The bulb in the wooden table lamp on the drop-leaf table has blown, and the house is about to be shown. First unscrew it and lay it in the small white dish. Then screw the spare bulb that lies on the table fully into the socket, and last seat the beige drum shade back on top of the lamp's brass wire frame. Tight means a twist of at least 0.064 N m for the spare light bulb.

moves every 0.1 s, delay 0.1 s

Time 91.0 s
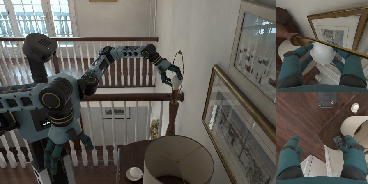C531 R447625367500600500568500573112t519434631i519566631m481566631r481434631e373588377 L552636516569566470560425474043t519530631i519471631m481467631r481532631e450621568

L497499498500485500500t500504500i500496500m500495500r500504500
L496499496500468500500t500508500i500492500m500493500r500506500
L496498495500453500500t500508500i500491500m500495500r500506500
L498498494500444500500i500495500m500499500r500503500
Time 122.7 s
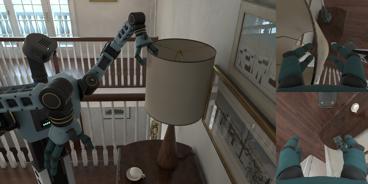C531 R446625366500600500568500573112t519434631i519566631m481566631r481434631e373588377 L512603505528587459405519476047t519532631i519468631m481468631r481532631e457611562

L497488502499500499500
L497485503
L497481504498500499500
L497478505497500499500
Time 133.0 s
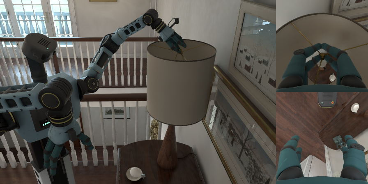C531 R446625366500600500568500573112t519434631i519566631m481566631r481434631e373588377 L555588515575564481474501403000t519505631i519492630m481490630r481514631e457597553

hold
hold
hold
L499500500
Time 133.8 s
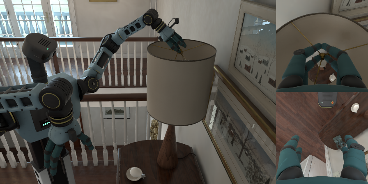C531 R446625366500600500568500573112t519434631i519566631m481566631r481434631e373588377 L555588515575564481474501403000t519505631i519492630m481490630r481514631e457597553

hold
hold
hold
Lt500498499i500503499m500503499
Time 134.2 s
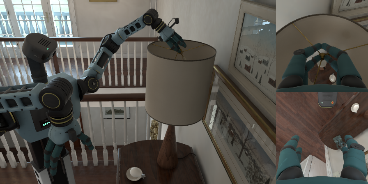C531 R446625366500600500568500573112t519434631i519566631m481566631r481434631e373588377 L555588515575564481474501403000t519505631i519492630m481490630r481514631e457597553

L500501500t500503500i500499500m500499500r500498499
L501501499500500501500t500511501i500492501m500494501r500503500
Lt500514501i500488501m500491501r500506501
Lt500511500m500490501r500506501
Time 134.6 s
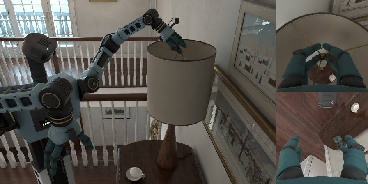C531 R446625366500600500568500573112t519434631i519566631m481566631r481434631e373588377 L555588515574564481474500403012t519514632i519486631m481486630r481516631e458597552

L500501500r500506501
Lm500497500r500505501
R498500500 Lr500505501
Lr500504500
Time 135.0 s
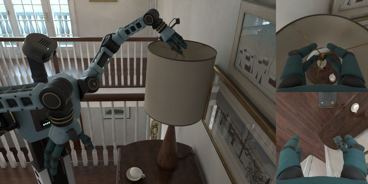C531 R446625367500600500568500573112t519434631i519566631m481566631r481434631e373588377 L555589515574565481474500403024t519520631i519480631m481480631r481520631e458597552

Lr500503500
L498498500r500500499
L498497500r500498500
L497496500
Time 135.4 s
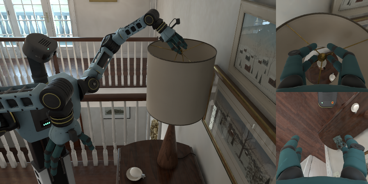C531 R447625366500600500568500573112t519434631i519566631m481566631r481434631e372588377 L556589515574565481474500403024t519520631i519480631m481480631r481522631e458597552

L497496500r500498500
L497496500
L498495500499503500500
L498496500499506500500
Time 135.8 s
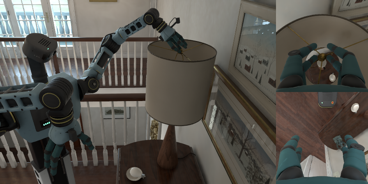C531 R446625366500600500568500573112t519434631i519566631m481566631r481434631e372588377 L555587514574565479473500404024t519520631i519480631m481480631r481520631e458597552

L499496499499510500500
L499497499500514500500
L499498499500516500500
L499499499499516500500
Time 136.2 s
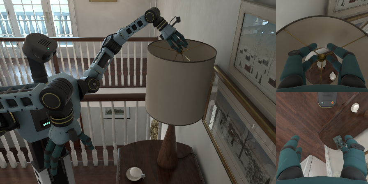C531 R447625367500600500568500573112t519434631i519566631m481566631r481434631e372588377 L556587514570565470461499408024t519520631i519480631m481480631r481520631e461599552

L498499499499513500500
L498499498499510500500
L498499499500506500500
hold
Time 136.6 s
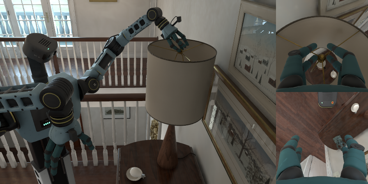C531 R447625367500600500568500573112t519434631i519566631m481566631r481434631e372588377 L556587513566564461450498414024t519520631i519480631m481480631r481520631e463601552

hold
L497499500
hold
Lt500499500i500501500m500501500r500499500
L498499499500498499500t500498499i500505498m500504499r500496499
L500500498501494499500t500493498i500512496m500511497r500489497
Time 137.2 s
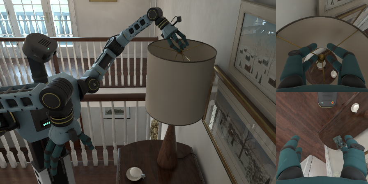C531 R446625367500600500568500573112t519434631i519566631m481566631r481434631e372588377 L556587513565564461449499414022t519519631i519481631m481481631r481519631e463601552

L500501498501493499500t500497499i500506498m500505498r500495498
L499502498t500491497i500514495m500514495r500486495
Lt500502501i500495502m500496502r500504502
Lm500495503r500505503
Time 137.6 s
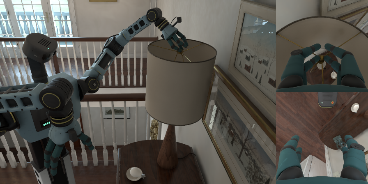C531 R446625366500600500568500573112t519434631i519566631m481566631r481434631e372588377 L556587513568564465455500411004t519512629i519492628m481486629r481513629e462600552

Lm500494502r500506502
Li500498501m500499501r500502501
Lt500497501i500503501m500505500r500495500
L497499500
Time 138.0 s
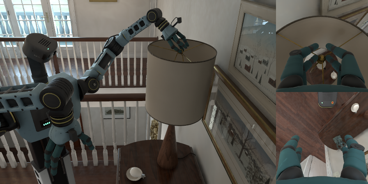C531 R447625367500600500568500573112t519434631i519566631m481566631r481434631e372588377 L557588513568564465455500411015t519516631i519485631m481483632r481517631e462600552

Lt500496501i500504501m500506500r500494500
Lt500495500i500505500m500506500r500500499
Lt500494500i500506500m500501499
Lt500494500i500506500m500501499r500500499
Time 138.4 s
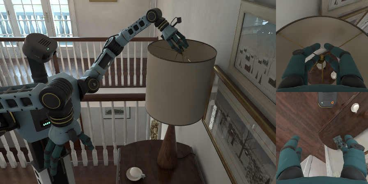C531 R446625366500600500568500573112t519434631i519566631m481566631r481434631e372588377 L556587513568564465455500411004t519510631i519490631m481487632r481516632e462600552

Lt500494500i500506500
Lt500497498i500504498m500508497r500494498
Lt500492495i500513493m500518493r500483494
Lt500499498i500503497m500508498r500494498
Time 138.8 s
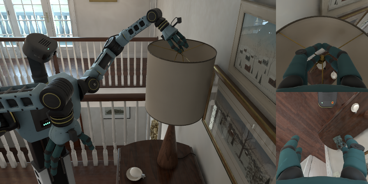C531 R447625366500600500568500573112t519434631i519566631m481566631r481434631e372588377 L556588513568564465455500411000t519506631i519494631m481488631r481515631e462600552

hold
hold
hold
L498498500
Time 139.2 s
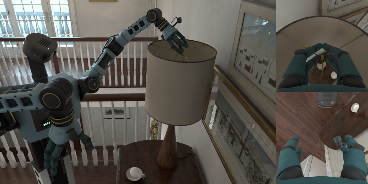C531 R447625366500600500568500573112t519434631i519566631m481566631r481434631e372588377 L556588513568564465455500411000t519507630i519494630m481488632r481516631e462600552

L497497500i500503499
L497496501
L496496502
L496496503
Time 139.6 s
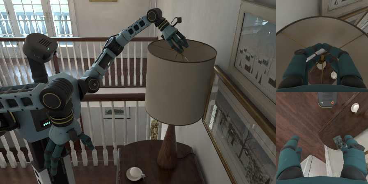C531 R447625366500600500568500573112t519434631i519566631m481566631r481434631e372588377 L557587513568564465455500411000t519507630i519494630m481488632r481516631e462600552

hold
L496497502
L496498501
hold
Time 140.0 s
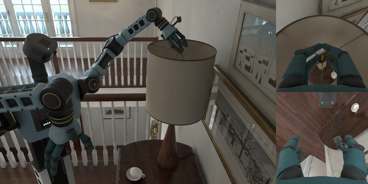C531 R447625367500600500568500573112t519434631i519566631m481566631r481434631e372588377 L556587514568564465455500411000t519507630i519494630m481488632r481516631e462600552

hold
hold
hold
hold
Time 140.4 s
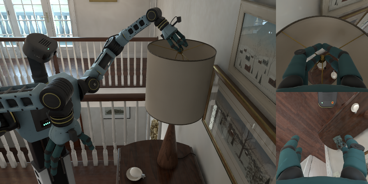C531 R447625366500600500568500573112t519434631i519566631m481566631r481434631e372588377 L556587514568564465455500411000t519507630i519494630m481488632r481516631e462600552

hold
hold
L497497500
L497495500
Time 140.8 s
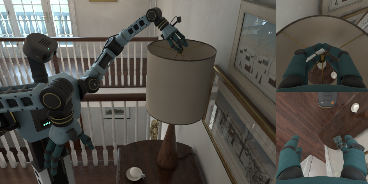C531 R447625366500600500568500573112t519434631i519566631m481566631r481434631e372588377 L556587514568564465455500411000t519507630i519494630m481488632r481516631e462600552

L497493500
L496492500
L496492501
L496493501
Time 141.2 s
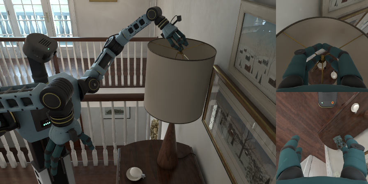C531 R447625366500600500568500573112t519434631i519566631m481566631r481434631e372588377 L556585514568564465455500411000t519507630i519494630m481488632r481516631e462599551

L497494502
hold
L497497501
hold
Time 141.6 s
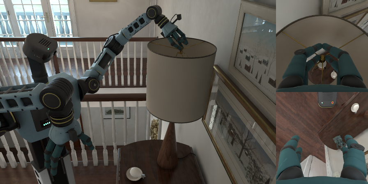C531 R447625366500600500568500573112t519434631i519566631m481566631r481434631e372588377 L556584514568564465455500411000t519507630i519494630m481488632r481516631e462598550

hold
hold
hold
hold
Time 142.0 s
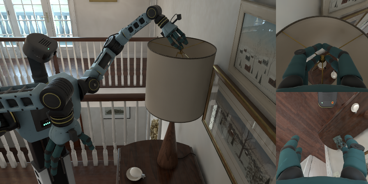C531 R447625366500600500568500573112t519434631i519566631m481566631r481434631e372588377 L556584515568564465455500411000t519507630i519494630m481488632r481516631e462598550

hold
hold
L497498500
hold
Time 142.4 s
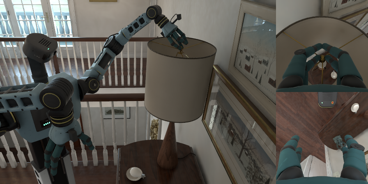C531 R447625366500600500568500573112t519434631i519566631m481566631r481434631e372588377 L556584515568564465455500411000t519507630i519494630m481488632r481516631e462598550

hold
hold
hold
hold
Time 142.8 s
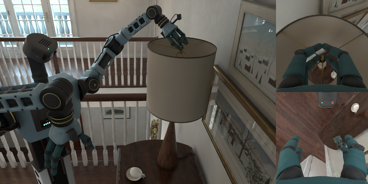C531 R447625366500600500568500573112t519434631i519566631m481566631r481434631e372588377 L556584515568564465455500411000t519507630i519494630m481488632r481516631e462598550

hold
hold
hold
hold
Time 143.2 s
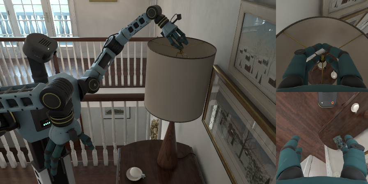C531 R447625366500600500568500573112t519434631i519566631m481566631r481434631e372588377 L556584515568564465455500411000t519507630i519494630m481488632r481516631e462598550

L497499500
L497500500
L497501501
L497503501
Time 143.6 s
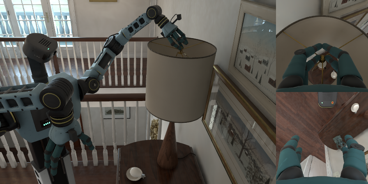C531 R447625366500600500568500573112t519434631i519566631m481566631r481434631e372588377 L556584515568564465455500411000t519507630i519494630m481488632r481516631e462599551

L497504501
L497505500
L497505500
L496504500
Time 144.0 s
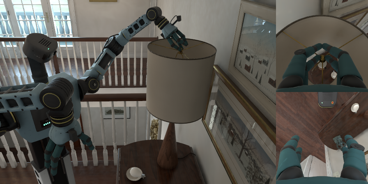C531 R447625367500600500568500573112t519434631i519566631m481566631r481434631e372588377 L556586515568564465455500411000t519507630i519494630m481488632r481516631e462600552

L496503500
L497503500
L498503500
L498504500
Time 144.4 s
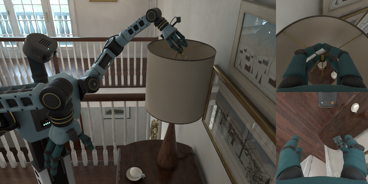C531 R446625366500600500568500573112t519434631i519566631m481566631r481434631e372588377 L556588515568564465455500411000t519507630i519494630m481489632r481515631e462601553

L498504500
L499505499
L499506499
L500507499
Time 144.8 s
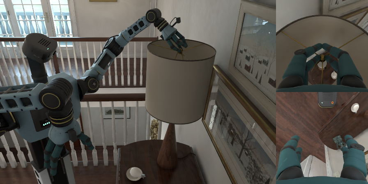C531 R446625366500600500568500573112t519434631i519566631m481566631r481434631e372588377 L556588515569564465455500411000t519507630i519494630m481489631r481515631e462602553

L500508499
L501509499
L502510499
L503512499
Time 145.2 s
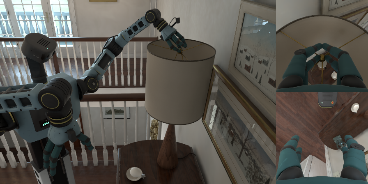C531 R446625366500600500568500573112t519434631i519566631m481566631r481434631e373588377 L555588514569564465455500411000t519507630i519494630m481488631r481515631e462602554

L503512499
L503513499
L503514499
Lm500507498
